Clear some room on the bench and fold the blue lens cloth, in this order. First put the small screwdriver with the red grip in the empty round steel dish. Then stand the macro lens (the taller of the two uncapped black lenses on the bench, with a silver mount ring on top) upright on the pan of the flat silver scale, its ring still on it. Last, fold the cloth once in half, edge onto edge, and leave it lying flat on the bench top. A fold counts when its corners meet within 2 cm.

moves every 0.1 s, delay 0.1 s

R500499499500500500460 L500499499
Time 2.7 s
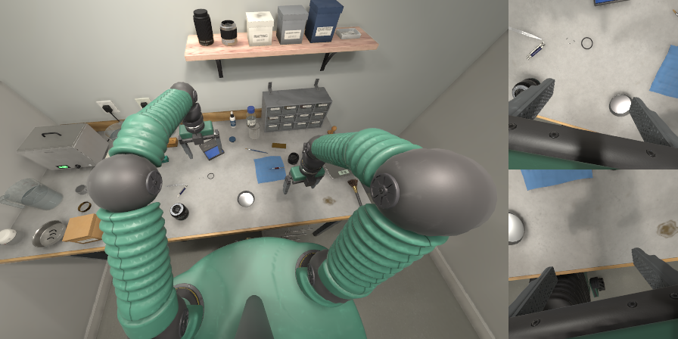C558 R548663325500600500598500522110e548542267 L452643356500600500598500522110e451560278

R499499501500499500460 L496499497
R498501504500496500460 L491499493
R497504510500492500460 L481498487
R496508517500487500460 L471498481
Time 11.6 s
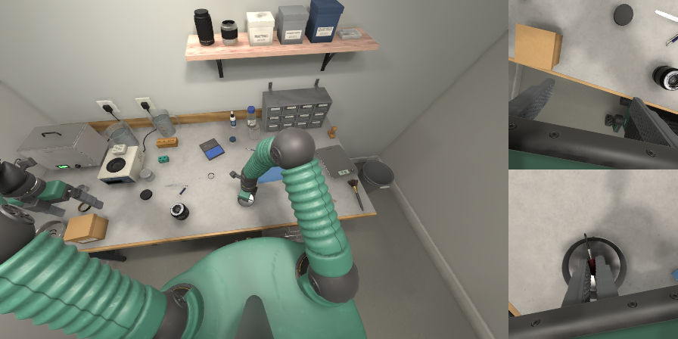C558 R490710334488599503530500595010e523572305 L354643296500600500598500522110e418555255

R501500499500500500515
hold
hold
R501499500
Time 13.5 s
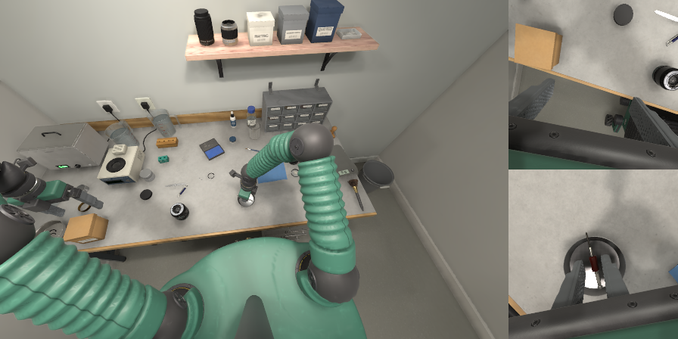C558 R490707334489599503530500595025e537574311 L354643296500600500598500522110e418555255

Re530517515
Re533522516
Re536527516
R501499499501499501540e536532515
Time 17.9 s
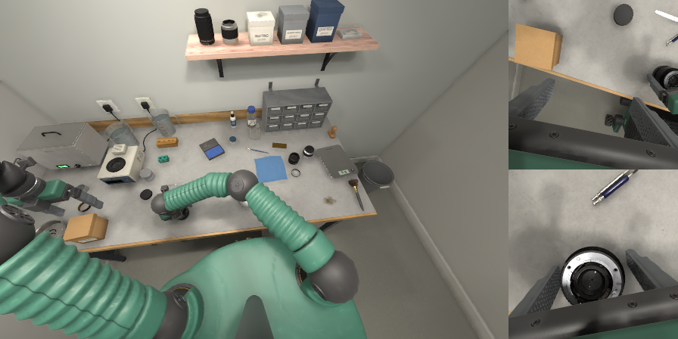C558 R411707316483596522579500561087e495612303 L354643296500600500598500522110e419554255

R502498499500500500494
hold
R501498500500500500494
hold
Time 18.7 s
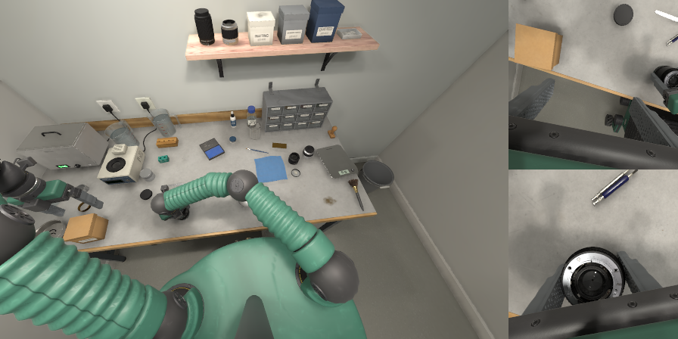C558 R411707316483596522579500561070e495611303 L354643296500600500598500522110e419554255

hold
hold
R502492500500501500500
R503483500500502500500
R506468502500504500500
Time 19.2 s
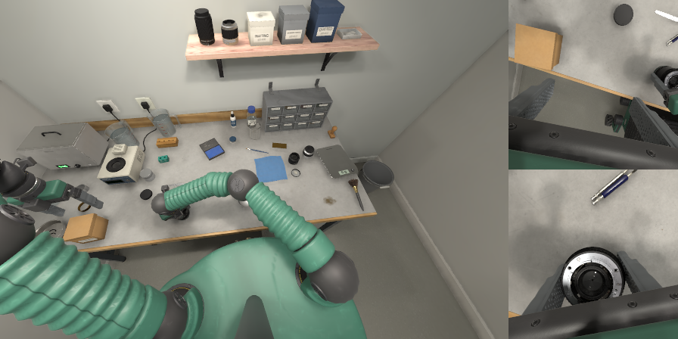C558 R411705316483596522580500560070e496610304 L354643296500600500598500522110e419554255

R511455503500506500500
R520451506501506500500e518469508
R530455510500507500500
R542468515500507500500
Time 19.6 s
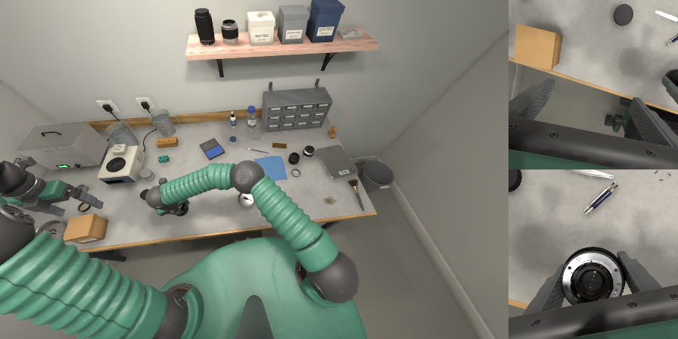C558 R419688319485596524585500553070e504597307 L354643296500600500598500522110e419554255

R550481519500507500500
R555491521500507499500e540482516
R555495521500508499500e539486514
R555497521500508499500e540486511
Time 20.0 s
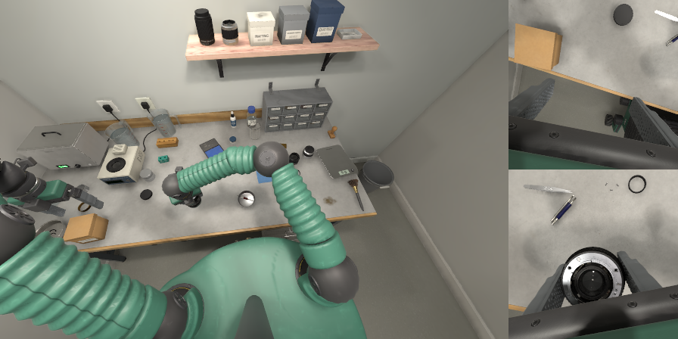C558 R436684326487596525589500546070e520587313 L354643296500600500598500522110e419554255

R555498521500507500500e540486508
R555497520500507500500e540487505
R555497520500507500500
R555497520499508499500
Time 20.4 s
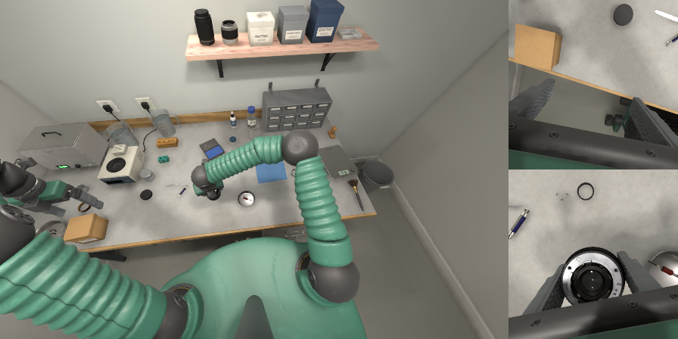C559 R461684336490596526594501535070e538581315 L354643296500600500598500522110e418554255

R555498520499508499500e538490498
R554498520500507500500e538492497
R554497520501507500500e537493495
R554497520500507499500
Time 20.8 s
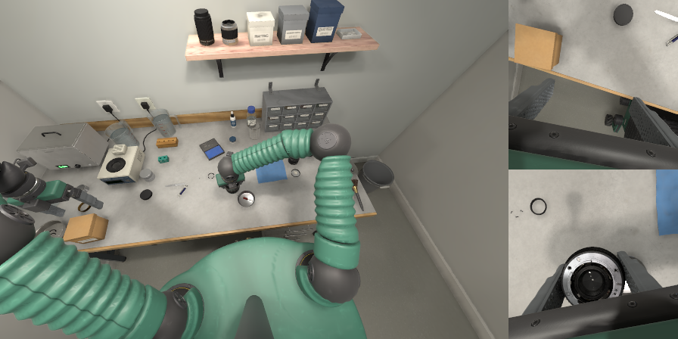C559 R483684345493596527597500525070e554577313 L354643296500600500598500522110e418555255

R554497520500507499500
R554497520500507500500e533495490
R554497520500508500500e533498490
R554498520500508500500e531499489
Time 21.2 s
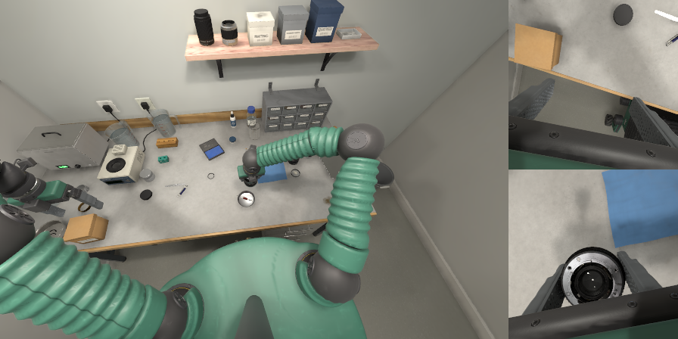C559 R505684353496596527599500514070e568574309 L354643296500600500598500522110e418555255

R554498520500507500500e528500488
R554498520500507500500e527501488
R554497520501507499500e526502489
R554497520501507499500
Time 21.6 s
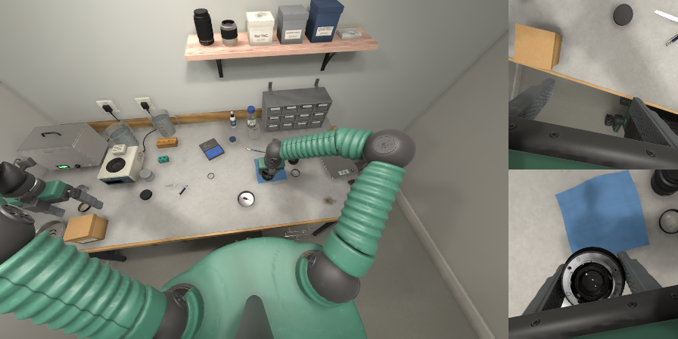C559 R525684361498596527600501505070e580574304 L354643296500600500598500522110e417555255

R554497520500507500500
R553497519500507500500e522508491
R553497519500507500500e521510492
R554497519501508500500e519511493
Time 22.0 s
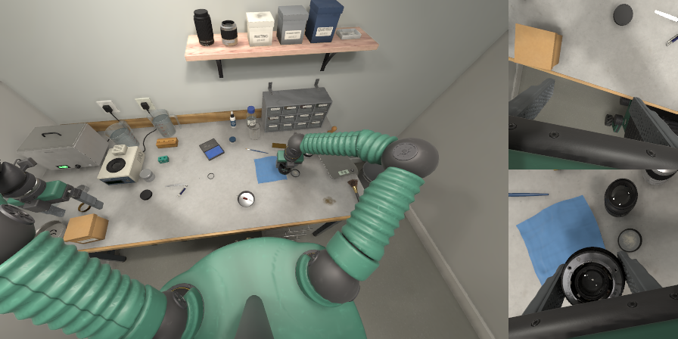C559 R549684371501596527600500494070e590577299 L353643296500600500598500522110e417555255

R554498520501508500500e517512494
R553497520501507499500e515513496
R553497520500507499500e514515498
R553497519500507500500e512516500
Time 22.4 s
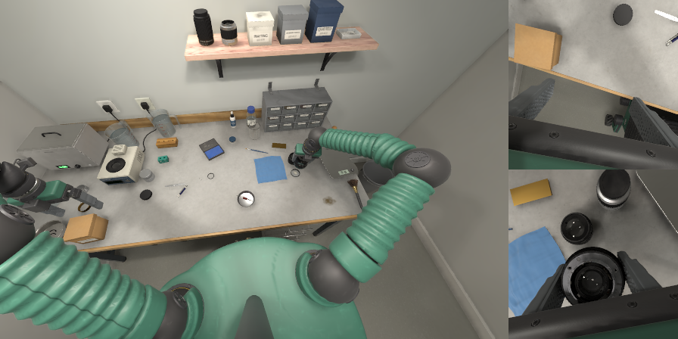C559 R572684380504596527599500484070e597583297 L353643296500600500598500522110e417555255

R552497519501507500500e510516501
R553497519501507499500e509519503
R553496519501507499500
R552496520501508499500
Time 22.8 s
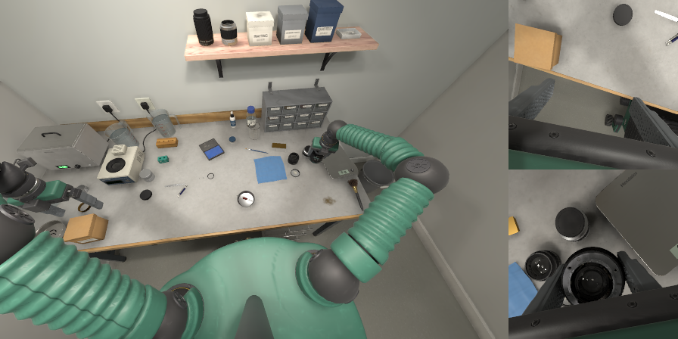C559 R591684387506596526597500475070e601590298 L353643296500600500598500522110e417555255

R552497520501508499500
R551498520500507499500
R550502519501507499500e494535519
R541514516501507499500
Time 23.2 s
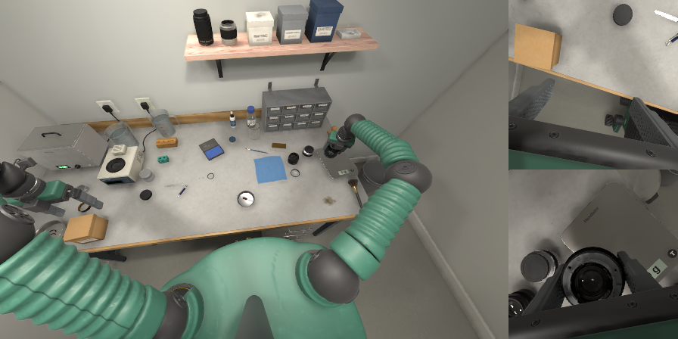C559 R613684396509596525594500465070e600602303 L353643296500600500598500522110e417555255

R531524511501506499500
R517523507501504499500
R507515503501503499500
R501505500
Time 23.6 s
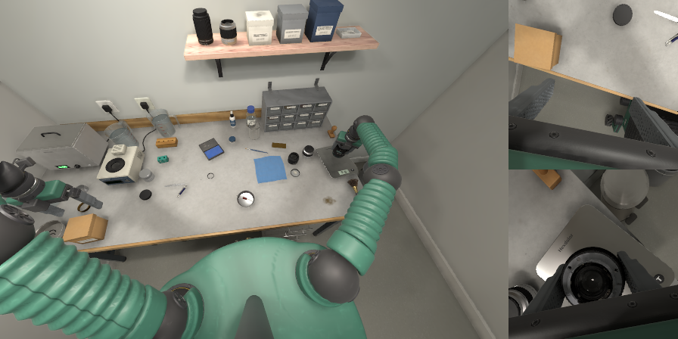C559 R625694400511596525591501458070e595614309 L353642296500600500598500522110e417554254

hold
hold
hold
hold
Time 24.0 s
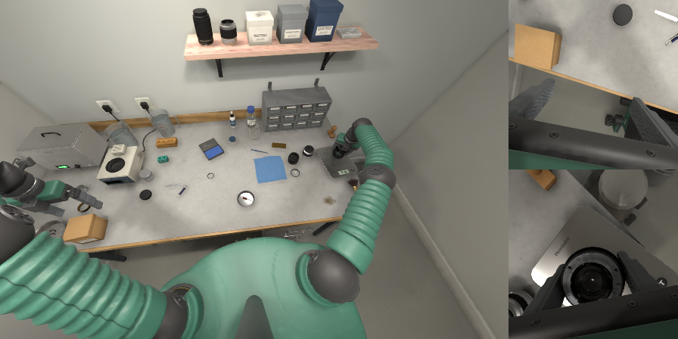C559 R625695400512596525590500457070e596614309 L353642296500600500598500522110e417554254

hold
hold
R497495498
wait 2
R498496498
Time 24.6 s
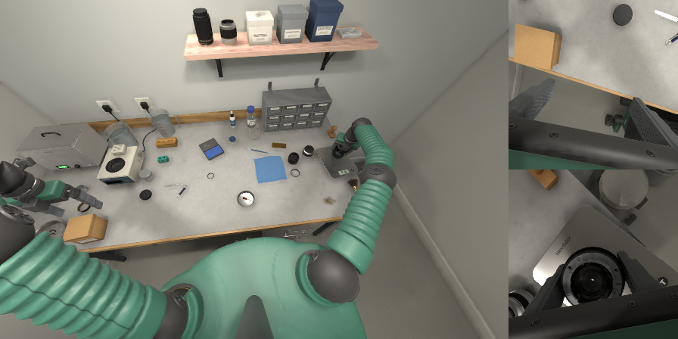C559 R625695400512596525590500457070e596614309 L353642296500600500598500522110e417555254

R498496498
hold
R499498498
R498504497
R497510497
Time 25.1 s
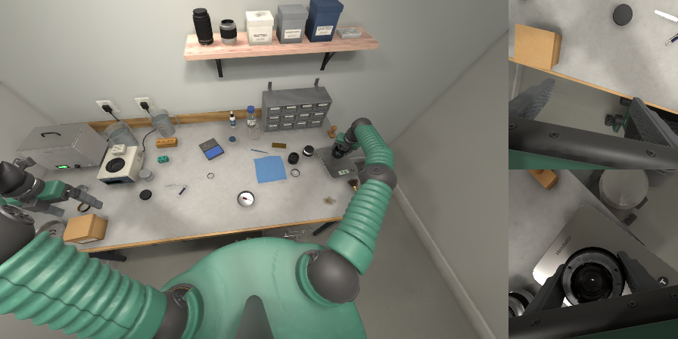C559 R624696400512596525590500457070e596614309 L353642296500600500598500522110e417554254

R497512497
R498510497
R499506497
R499503498
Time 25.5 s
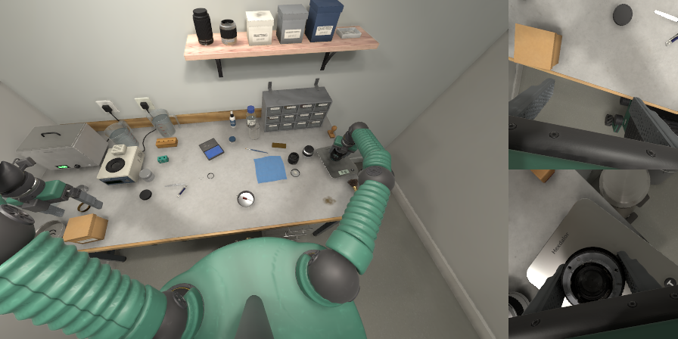C559 R624702400512596525590500457070e596617309 L353642296500600500598500522110e417555254

hold
R499499498500500500528
R499500498
hold
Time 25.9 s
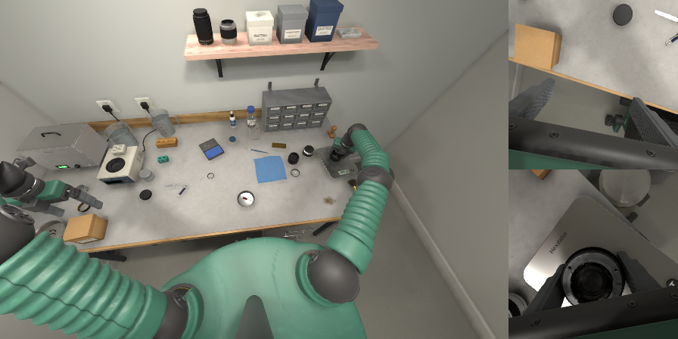C559 R624703400512596525590500457083e595618310 L353642296500600500598500522110e417555255

hold
hold
hold
hold
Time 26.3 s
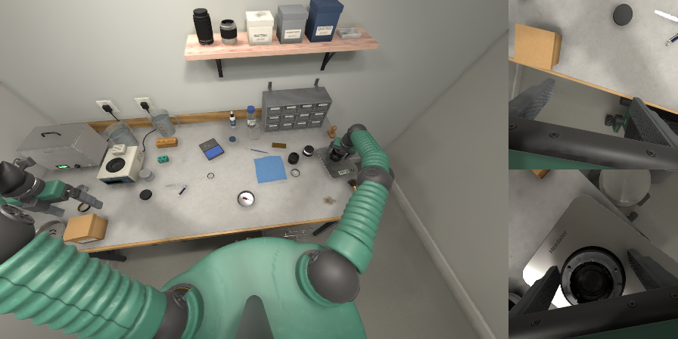C559 R624703400512596525590500457098e596618309 L353642296500600500598500522110e417555255

hold
R500498499
hold
hold
R500492499
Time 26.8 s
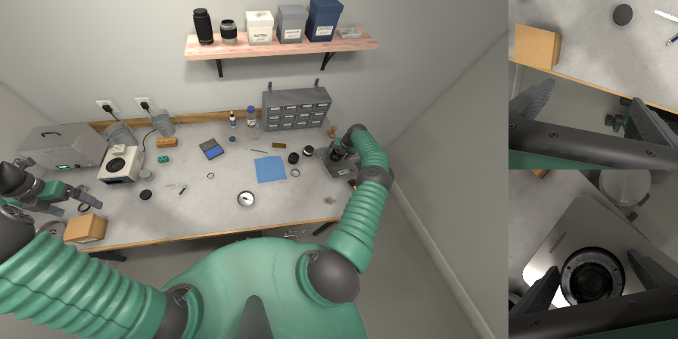C559 R624703400512596525590500457098e595618310 L353642296500600500598500522110e417555255

R500484499
R500470498
R499458498
R496449498
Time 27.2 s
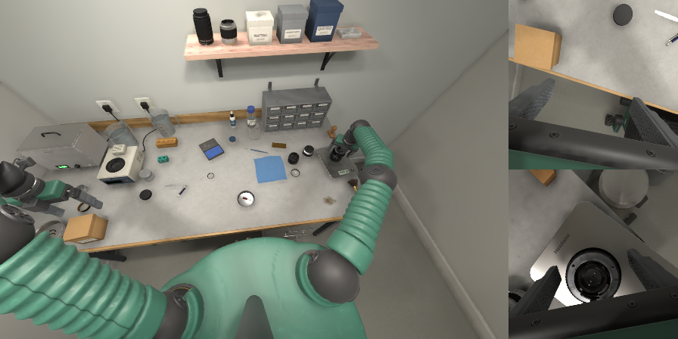C559 R624692400512596525590500457098e596611308 L353642296500600500598500522110e417555255

R490448497e502473494
R475460494498497501500
R460476491497494501494
R449490490496492501500
